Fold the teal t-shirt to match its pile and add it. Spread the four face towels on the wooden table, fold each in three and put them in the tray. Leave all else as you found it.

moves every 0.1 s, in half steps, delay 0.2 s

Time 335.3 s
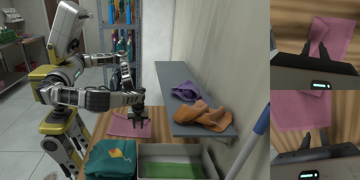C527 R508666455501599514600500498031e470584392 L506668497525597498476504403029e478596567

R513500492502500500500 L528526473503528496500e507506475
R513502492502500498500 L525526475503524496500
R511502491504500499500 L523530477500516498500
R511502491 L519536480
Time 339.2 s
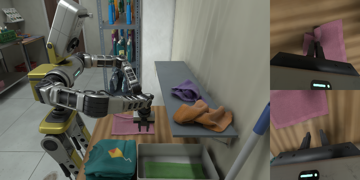C527 R515666449500598520600500498031e469587389 L519676492525596485454498411007e479602563

L507488521490498501500
L504494513492498499500
hold
L500500500
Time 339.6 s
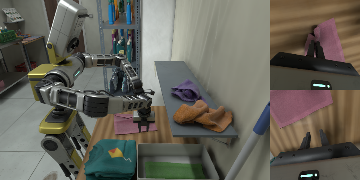C527 R515666450500598520600500498031e469587389 L521673497525594479456492411007e477601570

hold
hold
R505504509504502499500
R512510520508504499500
R516516530512508500500
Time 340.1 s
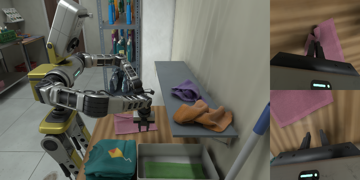C527 R515666449500598520600500498031e469587389 L521673497526594478456491411007e476602571

R521520537514508498500
R525522542516510498500
R528524546518510498500
R532522547518510498500
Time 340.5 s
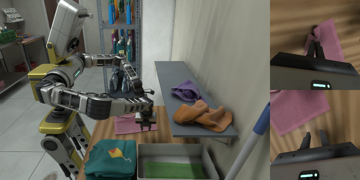C527 R519670456503595530600499492031e471591391 L521673497526594478456491411007e476602571

R532522547516508498500
R532520545512504498500
R534520545510500497500
R531520540508500499500
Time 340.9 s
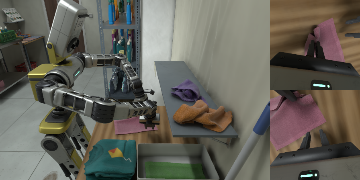C527 R525674465506591540599500486031e474599397 L521673497526594478456491411007e476602571

R524522533506500499500
R515520524
R510518517
R507516509
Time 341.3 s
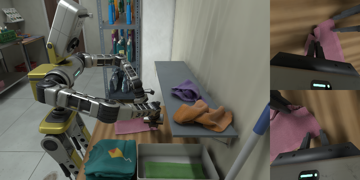C527 R532680475506588546599500486031e476605405 L521673497526594478456491411007e476602571

R502516502
hold
R500504498500500500497
R499504494498502500500 L500504498
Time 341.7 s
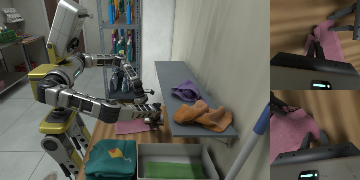C527 R533683476507588546599500486031e477608409 L521673497526594478456491411007e476602571

R495504489 L499506496
R492504483496502501500 L497508492
R491504479496504501500 L497508490
R491504477496504501500 L497510490
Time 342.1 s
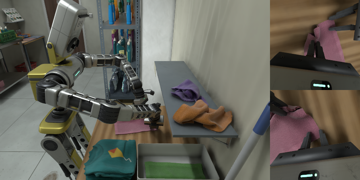C527 R533683476508588546599499485028e477608408 L521673496526594478456491411007e476602571

R489504474494504501500 L498510488
R487504474494506501503 L498510488500498502500
R487504474494506501503 L495510489502498502500
R487504474494504503500 L495510491502498502500
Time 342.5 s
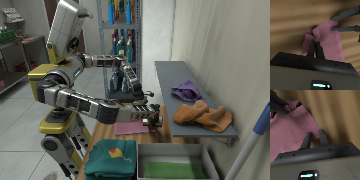C527 R531683471509590543598499482028e476606404 L520676493526594478456491411007e477603569

R485504474494504503497 L497510492502496502500
R485504476494506501500 L497508494501494504500
R485504476494506501500e494482483 L497508494501494504500
R483504476494504503500e498482488 L497508494502496502500
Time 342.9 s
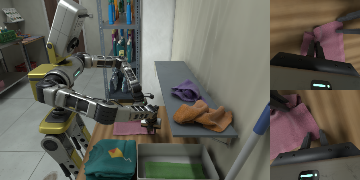C527 R528683466509592539598500478028e475604401 L519678492525595480459492409007e478604566

R483504476494504503500 L497510494502496502500
R485504478496506501500 L497508496502496502500
R487504478496504501503 L499506496502496502500
R488504480496502501500 L498506498502496502500
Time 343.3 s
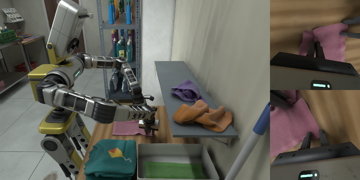C527 R525683462510593535597500474028e474600397 L518680490523596482462492408007e479606564

R490504485496502501497 L498504500502498502500
R493504489496502501500
hold
R499504496
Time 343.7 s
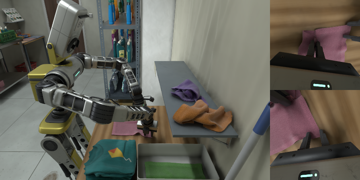C527 R523683459510594534596500472028e473599395 L518681489522596484464493407007e479606562

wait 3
R499504496498500502503 L502500502500498500511
L503498504500498500521
R498504498500500500497 L505496509
L505494509500500500497
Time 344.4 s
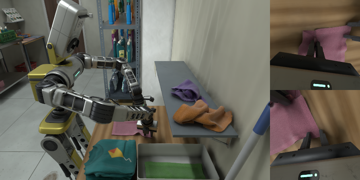C527 R523683459510594533596500472031e473598395 L518681490522596484464492407010e479606562

R500504498 L503494504502500500500
R504504497 L502492500502498498500e503488496
R509504495500500500500 L503488496503494496500
R511504495502500500500 L503484494505492495500
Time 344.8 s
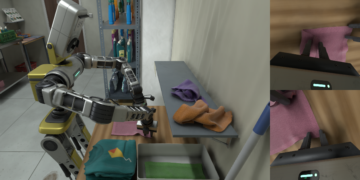C527 R523683459510594533596500472028e473598395 L519680491522596484464493407025e479606563

R511504495 L505482495505492495500
R511504493502500498503 L506482497505492493500
R509502495502500498500 L504486499505494495500
R506502497502500500497 L501492496
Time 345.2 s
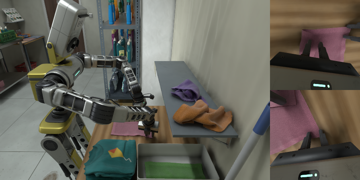C527 R525683458510593534596500472028e473599395 L519677491526596488468496405025e480603561

L500496498500498500500
L500498500500498500500
hold
hold
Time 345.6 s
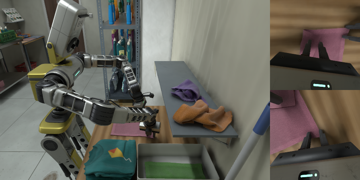C527 R527683458510593536596500472028e473600395 L520674490529595491472499404025e480602560

hold
R500504498500500500503
hold
hold
R498504500498500500497
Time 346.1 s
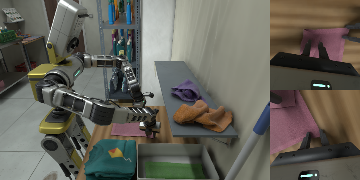C527 R527683458510593536596500472031e473600395 L520674490529595491472500404025e480601560

L500502498500500500495
R498504500500500500500 L501502492502502502500
R500502500502500500500 L500504486503502506491
R500502500504500499500 L497508477503504510500
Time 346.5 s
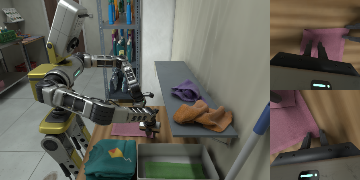C527 R527683458511593535596499472028e473600395 L520674490529595491472500404020e480602560

R498504498506500499500 L495512473504504515489
R498502498506500499503 L497516475506504517500
R498502500506500499500 L497520477506506517500
R498504500504500499500 L496522481503504510500
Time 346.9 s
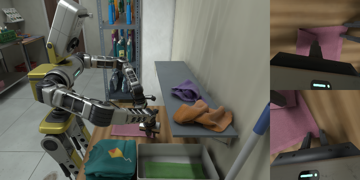C527 R527683458512591539596500472028e472601394 L519676485520598493470500405000e482603554

R498504500504500501497 L498522486501502506500
R498502500502500500500 L499520492
L501518494
L502512498
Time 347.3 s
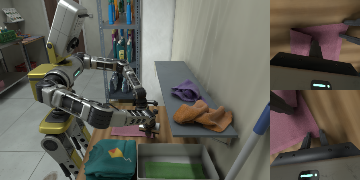C527 R527683458512590542596500472028e471602392 L518681481512599495467500406000e482606547

L502508500
L501504504
R500504498500500500503 L503502510
L506502517
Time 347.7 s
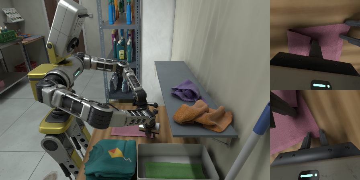C527 R527683458512590542596500472028e471602392 L519683481513599495467500406000e482607546

L508500519
R498504498500500502497 L507500521
L509502525
L511502526
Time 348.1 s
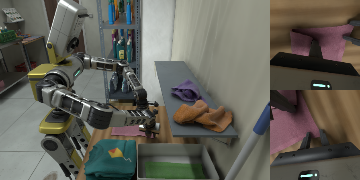C527 R527683458513590542596499472031e471602392 L520683484513599495467500406000e482607548

L509500525
L509500525500500498500
L509500523
R498504498498502500503 L511502524498500498500
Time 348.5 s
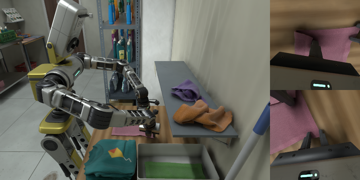C527 R527683458512590542596500472028e471602392 L522683490513599495467500406000e481607552

L511500526499500496500
L509500525499500494500
R500504498500500500497 L509500525
L509500523499500496500
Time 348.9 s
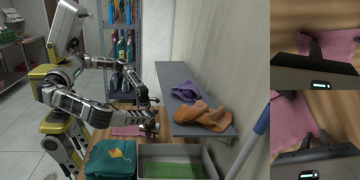C527 R527683458513590542596500472031e471602392 L524683494515599494467499406000e480607556

L508500519499500496500
L506500517
R498504498 L507500511500500498500
L503500506
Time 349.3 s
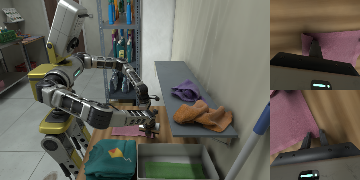C527 R527683458513590542596499472028e471602392 L525683500519598493467500406000e479606561

R498504498498500502503
hold
R498504498500500500500
hold
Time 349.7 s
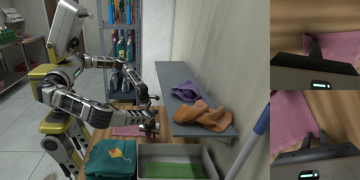C527 R527683458513590542596500472028e471602392 L526683501519598493467500406000e479606562

hold
hold
hold
hold
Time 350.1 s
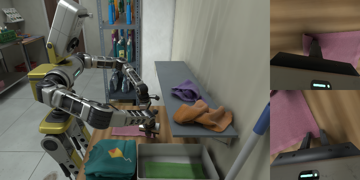C527 R527683458513590542596499472031e471602392 L526683501519598493467500406000e479606562

hold
L499500504500498498500
L499500510498496498500
L498500518498496498500
R498504498498500502497 L497500522499494496500
R498504498498500502490 L495500524499494496500e493490523
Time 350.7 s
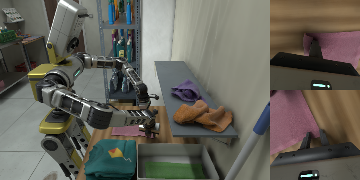C527 R527683458513590542596499472031e471602392 L526683502521598493469500405000e478606564

R500504498500500500505 L495500526499494496500
R500504498500500500509 L494500528499494494500
L493500525499494494500
L491500525499496496500
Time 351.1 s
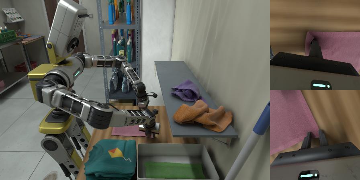C527 R527683458513590542596499472033e471602392 L525683508524597493473500404000e477604569

L491498525499498496500
L491498525499496496500
L491496525
L491496523500500498500
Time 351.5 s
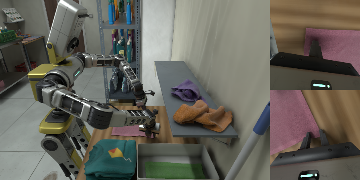C527 R527683458513590542596500472030e471602392 L523682513528596492476499403000e474604575

L493494523500504498500
L493490521500506500500
L492488517500506500500
L494488513500504500500
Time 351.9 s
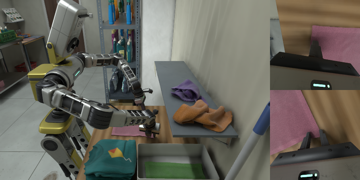C527 R527683458513590542596500472030e471602392 L521681518530595492475500403000e471603580

L495492509
L499496506500502500500
hold
L500500498
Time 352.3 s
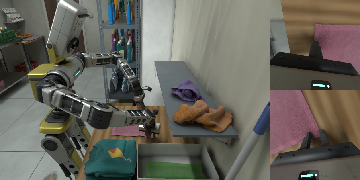C527 R527683458513590542596500472030e471602392 L519679521530595491473500404000e468602584

hold
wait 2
R498500498498498502500 L500500500502504502500
R498498498 L502498498502510502510
R500494500496498501500 L504498499502518502507
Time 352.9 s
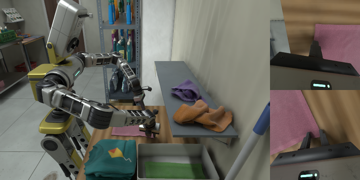C527 R527683458513590542596500472030e471602392 L519679521529595491472500404000e468601584

R500490500494496501500 L502498498503522504505
R500488500494496501500 L503496496503524506500
R500488500494496501500 L505496495503526506504
R500490500494494501500 L506496497505528505500
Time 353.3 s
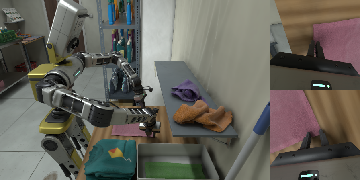C527 R527681458510592539597500474030e472601393 L520678520525596489459501409006e469601583

R500494500494494501500 L504498497505528505503
R500498500494494501500 L504498497503528504500e510494487
R498498500494494501500 L504498497503528506503
R498498502496494501500 L504498497503528506500
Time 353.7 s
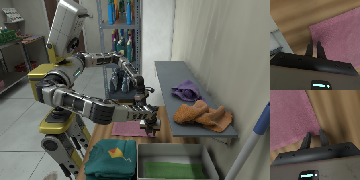C527 R527679457508593535598500478030e473599394 L521677519519597488441501419013e470600581

R500498502496494499500 L505498495503528504503
R500498500494494499500 L505500495505526505500
R500498500494496501500 L505500495505526505500
R500498500494496501500 L505500495505528505500
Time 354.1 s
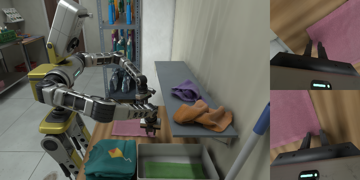C527 R527679458506594532598499482030e473598396 L522677519513598487427501432019e472599579

R500498500494494501500 L506500497505528505504
R500498500494494501500 L506502497506528503500
R500498500494494501500 L507502495508528503500
R498500500494494501500 L507502495508526503500
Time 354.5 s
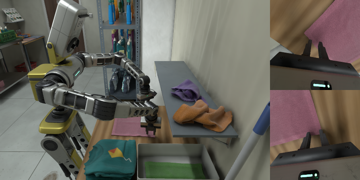C527 R527678458504596528599499487030e474597398 L523677518506599490413500450023e474600575

R498500502494494499500 L509500495508526501503
R500500502494494499500 L509502495508528501500
R500500500496494501500 L509502495508528501500
R500500500496494501500 L507504493508526503500
